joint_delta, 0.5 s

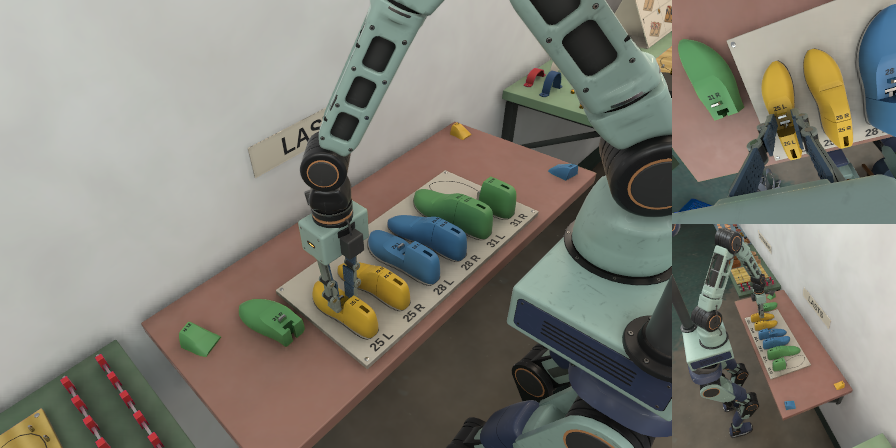R joints -33 33 4 120 -4 27 42, 363 247 61, 0 1 -100, -3 -100 -1, 27. Torso joints 376. Base. Camera -107 616 724, 60 -48 -64, -68 -73 -10

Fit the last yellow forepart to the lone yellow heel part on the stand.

R499484503491503524500500 B500500500
